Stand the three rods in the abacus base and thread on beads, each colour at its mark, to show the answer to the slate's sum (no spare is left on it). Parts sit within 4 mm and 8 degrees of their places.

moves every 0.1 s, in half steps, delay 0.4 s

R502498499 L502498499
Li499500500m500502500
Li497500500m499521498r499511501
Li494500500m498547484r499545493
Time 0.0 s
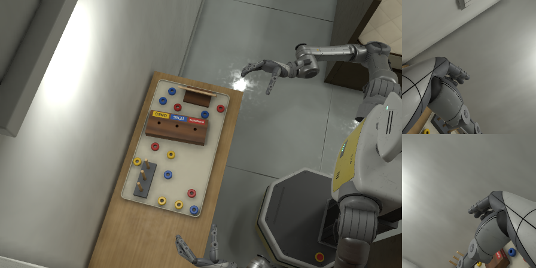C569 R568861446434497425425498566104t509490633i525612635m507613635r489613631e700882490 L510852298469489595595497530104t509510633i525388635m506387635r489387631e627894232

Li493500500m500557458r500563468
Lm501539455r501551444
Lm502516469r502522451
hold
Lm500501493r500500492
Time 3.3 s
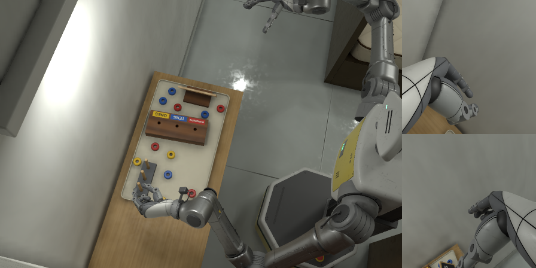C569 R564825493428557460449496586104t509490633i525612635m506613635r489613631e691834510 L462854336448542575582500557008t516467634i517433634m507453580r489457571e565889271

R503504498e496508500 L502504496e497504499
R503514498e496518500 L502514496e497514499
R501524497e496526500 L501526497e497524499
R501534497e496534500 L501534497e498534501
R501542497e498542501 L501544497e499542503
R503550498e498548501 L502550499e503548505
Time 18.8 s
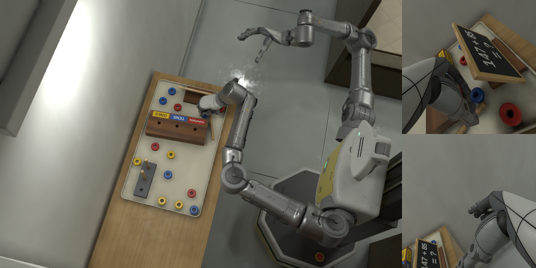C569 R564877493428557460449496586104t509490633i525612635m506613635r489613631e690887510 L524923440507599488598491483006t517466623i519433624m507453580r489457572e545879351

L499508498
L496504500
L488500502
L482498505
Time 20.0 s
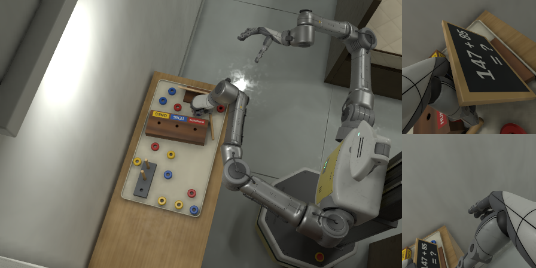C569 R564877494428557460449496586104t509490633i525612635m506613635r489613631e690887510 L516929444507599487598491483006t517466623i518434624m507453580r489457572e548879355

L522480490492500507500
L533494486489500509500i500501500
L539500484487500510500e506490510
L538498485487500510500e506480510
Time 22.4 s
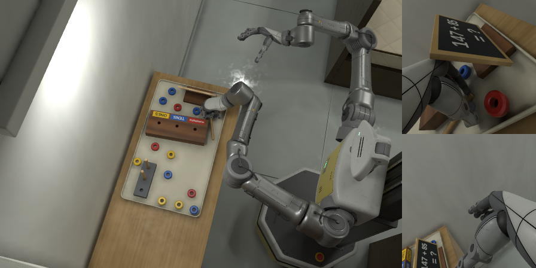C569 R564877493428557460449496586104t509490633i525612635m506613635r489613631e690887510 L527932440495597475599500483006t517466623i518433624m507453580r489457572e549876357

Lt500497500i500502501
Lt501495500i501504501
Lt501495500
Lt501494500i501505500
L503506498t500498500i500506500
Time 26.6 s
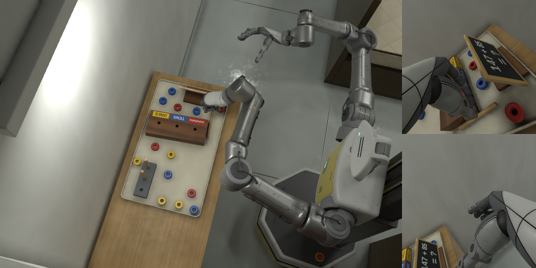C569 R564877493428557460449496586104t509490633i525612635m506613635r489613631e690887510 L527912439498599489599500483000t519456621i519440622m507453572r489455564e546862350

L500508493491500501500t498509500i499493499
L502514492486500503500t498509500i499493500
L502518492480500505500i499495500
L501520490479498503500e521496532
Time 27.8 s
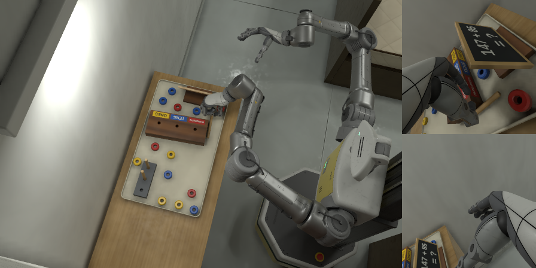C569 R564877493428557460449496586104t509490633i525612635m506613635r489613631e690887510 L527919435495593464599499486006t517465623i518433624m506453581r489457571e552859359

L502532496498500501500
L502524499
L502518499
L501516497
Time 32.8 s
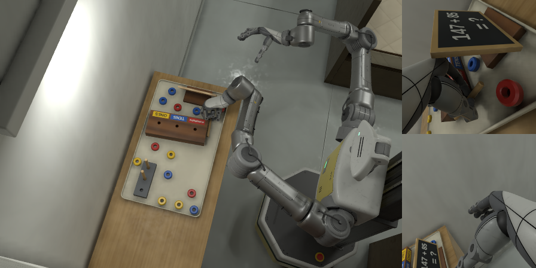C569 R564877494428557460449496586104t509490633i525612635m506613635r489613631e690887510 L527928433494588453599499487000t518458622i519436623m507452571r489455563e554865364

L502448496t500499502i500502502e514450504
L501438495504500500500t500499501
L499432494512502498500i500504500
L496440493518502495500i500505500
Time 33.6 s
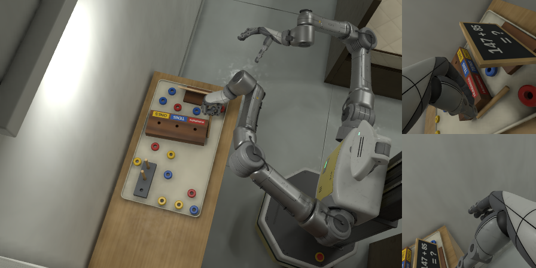C569 R564877494428557460449496586104t509490633i525612635m506613635r489613631e690887510 L526912433495591459599499485000t519454623i519440624m507453580r489457571e555853361

L500498496m500500497r500500497
L501500497m500500498
L503516501498498501500t500501499i500500499m499500500r500499500
L504534502497496502500t499508500i499494500m500500502r500500503
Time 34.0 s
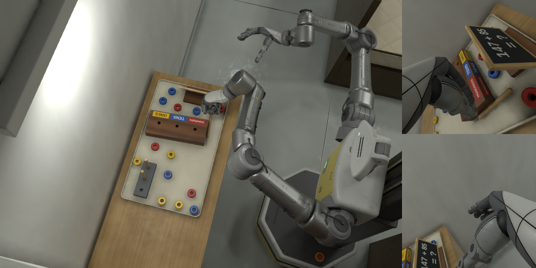C569 R564877494428557460449496586104t509490633i525612635m506613635r489613631e690887510 L526910433496592462599498485000t519454623i520441624m507453578r489457569e553851358

L502544503497494502500t498513500i499491500r500500504
L502544503498494504500m500500502
L503542501498496504500i499496500m500500502
L502538499m500500502
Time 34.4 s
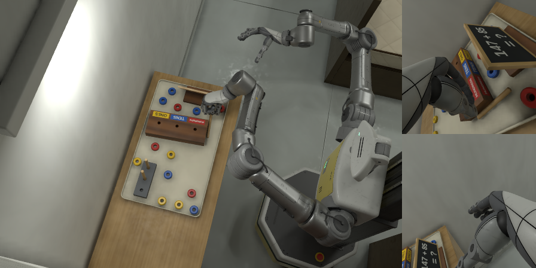C569 R564877493428557460449496586104t509490633i525612635m506613635r489613631e690887510 L526913433496592461599499486000t519455622i520440624m506453576r489456567e554852359

L502532499m500500502
L501528497500500500500
L501524497
L501520497e504510507
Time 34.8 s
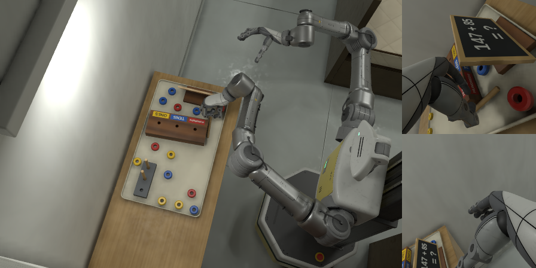C569 R564877494428557460449496586104t509490633i525612635m506613635r489613631e690887510 L526922434496591458600500490008t517466622i518432624m507453578r489456571e555858363

L502518496
L503516498
L502514499
L501510497
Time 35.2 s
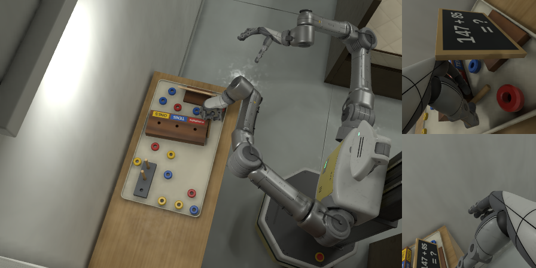C569 R564877493428557460449496586104t509490633i525612635m506613635r489613631e690887510 L526929434496591458600500490008t517467622i518431624m507453580r489456571e555863364

L501506497
hold
hold
Lt500498500i500501501
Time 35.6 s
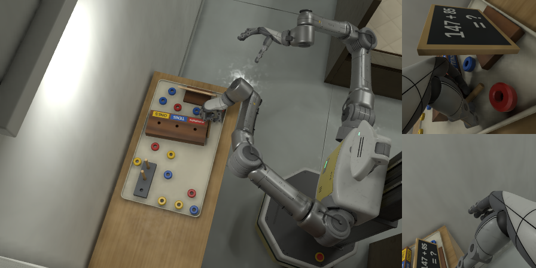C569 R564877493428557460449496586104t509490633i525612635m506613635r489613631e690887510 L526932434496591458600500490008t517467622i518432623m507453580r489456571e555864365

Lt501495500i501504501
hold
Lt501495500i501505500
Lt501495500i501505500
L505506497t501495500
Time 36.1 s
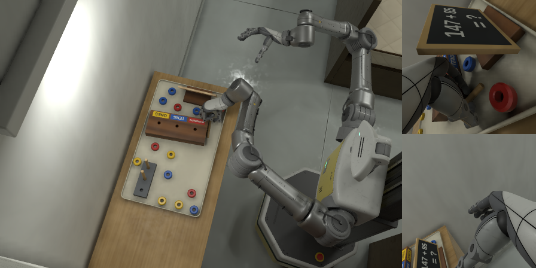C569 R564877493428557460449496586104t509490633i525612635m506613635r489613631e690887510 L526932434495591458600501490008t517467622i518432623m507453580r489456571e555864365

Lt500500499i500505500
Lt500501500
Li501506500
hold
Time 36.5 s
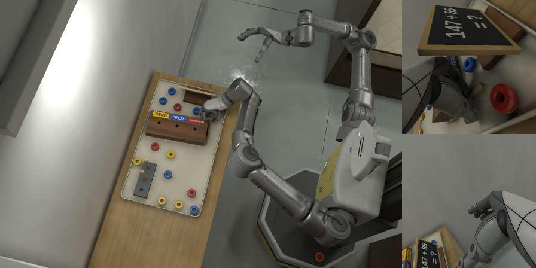C569 R564877493428557460449496586104t509490633i525612635m506613635r489613631e690887510 L526932434495591458600501490000t518460623i519434624m507453580r489456571e555864365

Li501506499
Li501507499
hold
hold
Li501507499
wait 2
Li501507499
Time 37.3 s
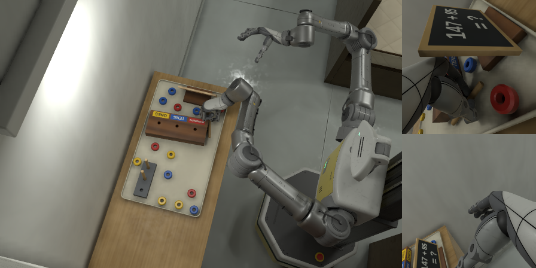C569 R564877493428557460449496586104t509490633i525612635m506613635r489613631e690887510 L526932435495591459600501490000t518461623i518435625m507453580r489456571e555864365

hold
Li501508499
Lt500497499i501505498
Lt501494498i502508496m500500498r500500498
Lm500500496r500500497
Lr500500497
Lt500496499m500500497r500500497
Lm500500497r500500497
Li501507498m500500497r500500497
Lm500500497r500499497
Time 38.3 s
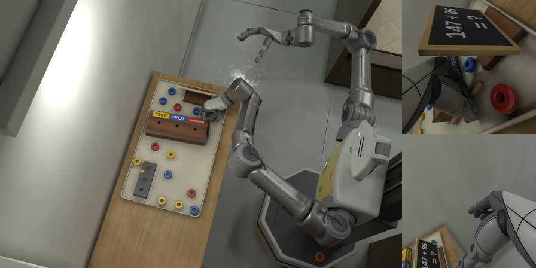C569 R564877493428557460449496586104t509490633i525612635m506613635r489613631e690887510 L526932434495591458600501490000t518459622i519436624m507453578r489456569e555864365

hold
Lm500499497r500499498
hold
hold
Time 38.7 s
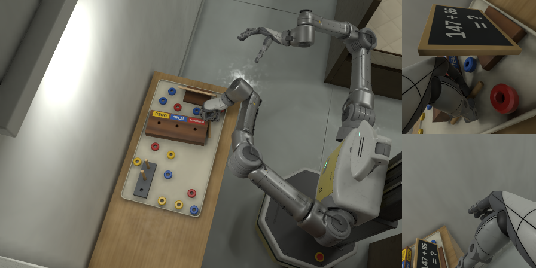C569 R564877493428557460449496586104t509490633i525612635m506613635r489613631e690887510 L526932434495591458600501490000t518459622i519436624m507453573r489456565e555864365

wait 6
L507504496
L508500498
L508500498
L508498498
L505496497t501495498r500499499
L503492498
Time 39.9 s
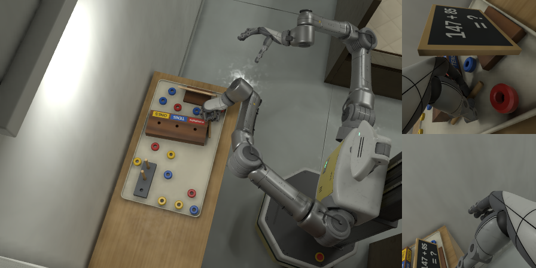C569 R564877493428557460449496586104t509490633i525612635m506613635r489613631e690887510 L526932434495591458600501490000t518459622i519436624m507452570r489455562e555864365

L503486498t500496498i500503499m500500501r500500501
L505482497502500499500i500502499m500500502
L504480495504500500500r500501502
L502480496507500500500t500499500i501503499m500500502r500501502
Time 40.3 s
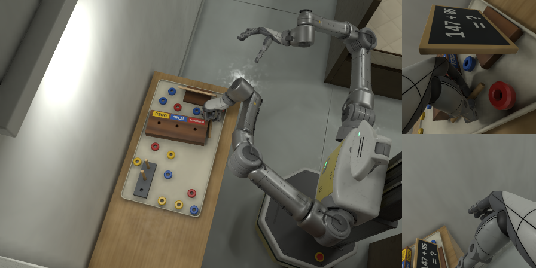C569 R564877494428557460449496586104t509490633i525612635m506613635r489613631e690887510 L527932434496591458600500490000t518460623i519437624m507452570r489455562e555864365

L502478496506500499500m500500502
L504476495506500499500t500500502i500502501m500501509r500501508
L505476497507500500500t500498501i500503501r500501507
L502476496507500500500t500501500i499500500
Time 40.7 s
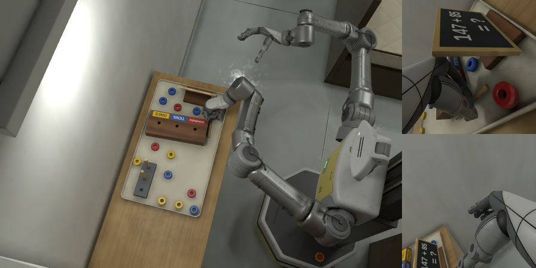C569 R564877494428557460449496586104t509490633i525612635m506613635r489613631e690887510 L528929434496591460599500490000t519456621i519439623m507452571r489455563e554862363

L501474497506500499500t500496499i500504498m500499500r500500499
L501474497t501494498i501506497m500500496r500500497
L501484497502500499500r500500497
Lt500498499i500503499m500500496r500500497
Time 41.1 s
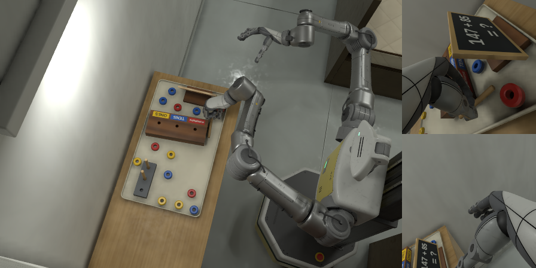C569 R564877494428557460449496586104t509490633i525612635m506613635r489613631e690887510 L528924434496593464599501490000t519456622i519442624m507454579r489456570e553859361

Lt500498499m500500497r500500497
L501500497498500501500t500499499i500501499r500500498
L501504497496500500500t500504500i500496500m500500502r500500502
L498508497493502500500t499509500i499491500r500500505
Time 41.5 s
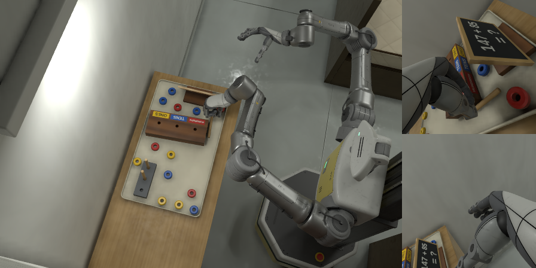C569 R564877493428557460449496586104t509490633i525612635m506613635r489613631e690887510 L528920434496594467599500490000t519455622i519443623m507453577r489456568e552857359

L498510497491502501500t499509500i499491500r500500505
L498510497492502502500m499500502
L498508497492502502500m499500502
L498510497492502502500m500500502
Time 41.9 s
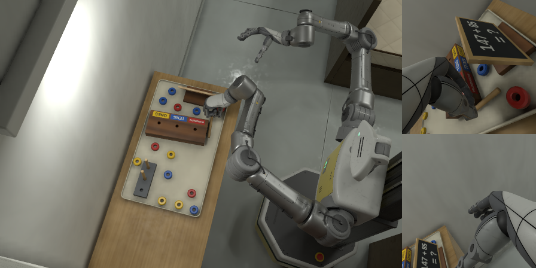C569 R564877493428557460449496586104t509490633i525612635m506613635r489613631e690887510 L528920434496594466599500490000t519457622i519442623m507453575r489456566e552857359

L499512498491500501500m500500502
L499514498494500501500
L501518497
L501520497498502501500
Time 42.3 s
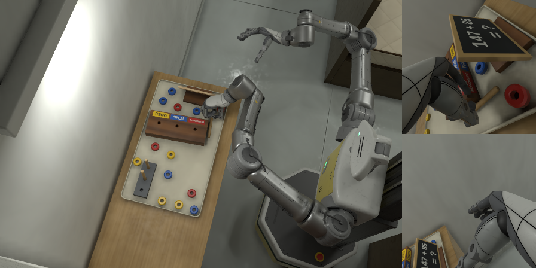C569 R564877494428557460449496586104t509490633i525612635m506613635r489613631e690887510 L527923434495591460599500488006t517465622i518433624m507453578r489456571e554859362

L501518497
L501516497500500500500
L502516496
L502514496
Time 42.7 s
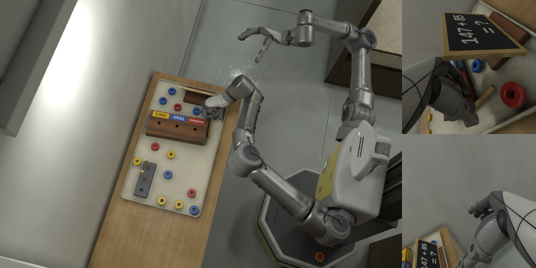C569 R564877494428557460449496586104t509490633i525612635m506613635r489613631e690887510 L527926434494589456599500488006t517465622i518433624m507453580r489456571e555861364

L501512497
L502508499
hold
hold
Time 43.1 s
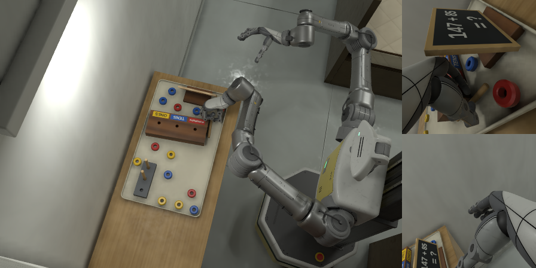C569 R564877494428557460449496586104t509490633i525612635m506613635r489613631e690887510 L527930434494589455599500487006t517465622i518433624m507453580r489456571e555864365

hold
Lt500497501i500502501
Lt500496501i500503501
Lt501495500i501504500
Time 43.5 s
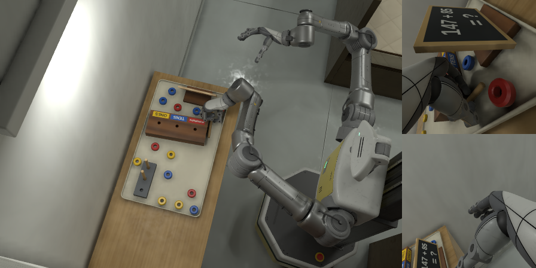C569 R564877493428557460449496586104t509490633i525612635m506613635r489613631e690887510 L527932434494589455599500487006t517465622i518432623m507453580r489456571e555865365

Lt501494500i501505500
Lt501494500i501506500
Lt501495500
Lt500498499i500503499
Lt500496498i501506497m500500499r500500499
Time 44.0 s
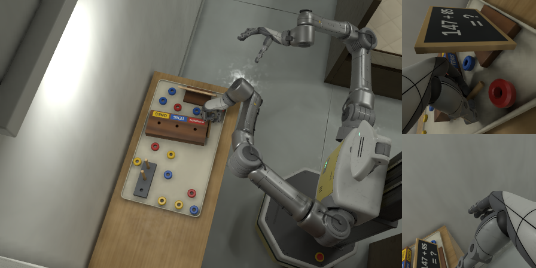C569 R564877493428557460449496586104t509490633i525612635m506613635r489613631e690887510 L527932434494589455599501488001t518461623i518433624m507453580r489456571e555865365

Lt501493496i502509495m500500497r500500497
Lt501493497i502510496m500500496
Lt500493497r500500497
Lt500493498i501508497m500500497r500500497
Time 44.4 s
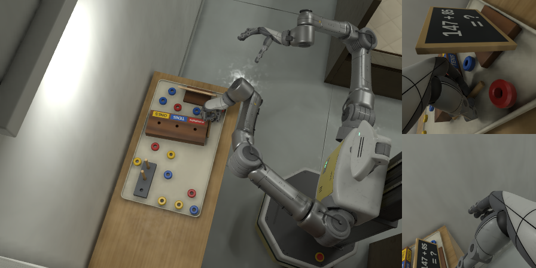C569 R564877493428557460449496586104t509490633i525612635m506613635r489613631e690887510 L527932434494589455599501487000t518458623i518434625m507453580r489456571e555865365

Lt500493498m500500497r500500497
Lt500493497m500500497r500500497
L502502496t500493497m500500497r500499497
hold
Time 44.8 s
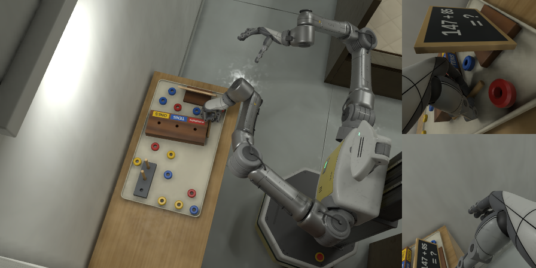C569 R564877493428557460449496586104t509490633i525612635m506613635r489613631e690887510 L527932434494589455599501488000t518457622i519435624m507453576r489456568e555865365

Lt500493497m500500497r500499497
hold
L503502498
L503500501502500499500t500493497m500499499r500499499
L505500504503500498500
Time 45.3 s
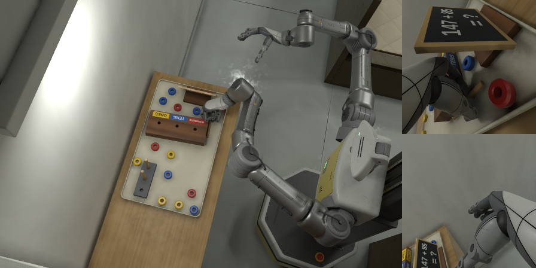C569 R564877494428557460449496586104t509490633i525612635m506613635r489613631e690887510 L527932434494589455599500487000t518457622i518435624m507453570r489455563e555865365

L504500507506500499500
L502500508511500499500
L502500508517500497500
L503500510520500498500e489498485
L503500510521500497500
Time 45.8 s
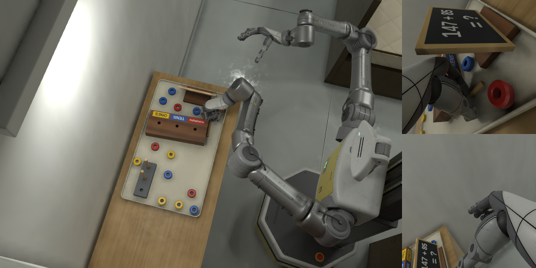C569 R564877493428557460449496586104t509490633i525612635m506613635r489613631e690887510 L527932435495590457599500488000t518457622i519435623m507452568r489454561e555866365

L503500510523500496500t500492497m500499499r500499500
L503500510523500496500
L501500509523500496500
L502500508523500496500
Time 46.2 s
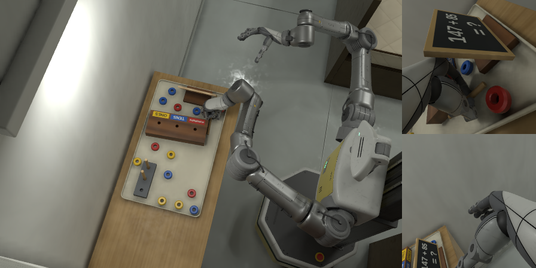C569 R564877493428557460449496586104t509490633i525612635m506613635r489613631e690887510 L527932437495595468599501488000t518458622i519435623m507452568r489454561e553865362

L501500506524500498500
L502502503523500496500t500492497
L501502502519500496500t500492497
L500502500511500499500t500492497
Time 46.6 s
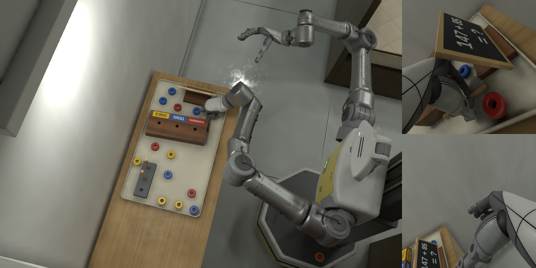C569 R564877493428557460449496586104t509490633i525612635m506613635r489613631e690887510 L528932441498599484599500488000t518458622i519436623m507451568r489453560e549866357

L502502499506500499500t500492497
Lt500492497
Lt500492497
Lt500492497
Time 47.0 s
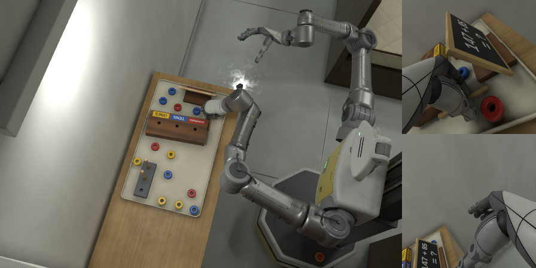C569 R564877493428557460449496586104t509490633i525612635m506613635r489613631e690887510 L528932442500600499599500488000t518458622i519436623m507451568r489453560e545868351

Lt500492497
Lt500493498i501506498
Lt500494498
Lt500494498i501505498
Lt500494498
L504500500t500495498
Lt500495498i501504499m500500501
L503496498t500495498
L505490497t500495499
L503486498t500496499r500501501
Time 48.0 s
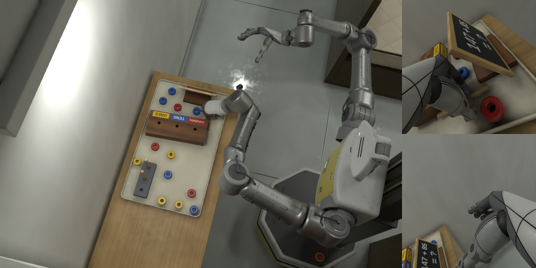C569 R564877493428557460449496586104t509490633i525612635m506613635r489613631e690887510 L528932442500600500599500488000t518458622i519436623m507451568r489453560e545869350

L502482496t500497499i500503499m500501502r500501502e503484501
L502482496t500497499m500501503r500501503e503484501
Lt500497499m500501503r500501503e502496503
Lt500497499m500500503
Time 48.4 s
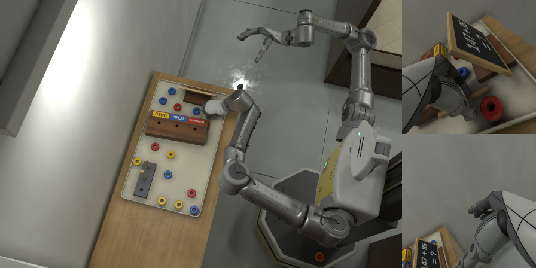C569 R564877494428557460449496586104t509490633i525612635m506613635r489613631e690887510 L528932442500600500599500488000t518457622i519435624m507451568r489453560e545868350

hold
hold
L501496497
hold
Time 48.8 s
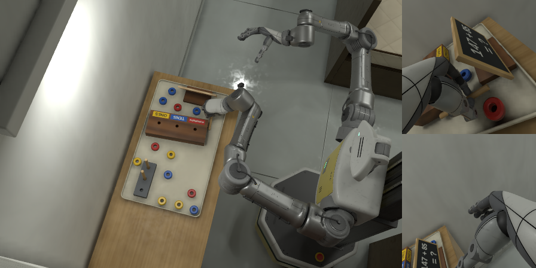C569 R564877494428557460449496586104t509490633i525612635m506613635r489613631e690887510 L529929442500600500599500488000t518458622i518435624m507452571r489455564e545866349

hold
L502498499
hold
hold
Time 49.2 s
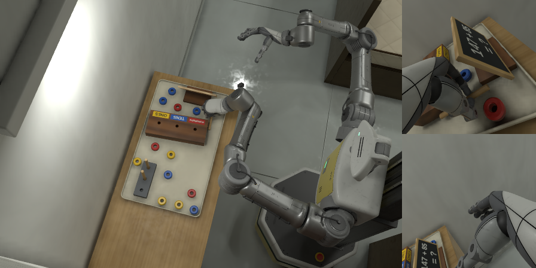C569 R564877494428557460449496586104t509490633i525612635m506613635r489613631e690887510 L529929442500600500599500488000t518458623i518435624m507452573r489455564e545866349

hold
hold
L501498497
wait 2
L502490496
L504484495
L504480495
L504478495
L502476492
L500476488
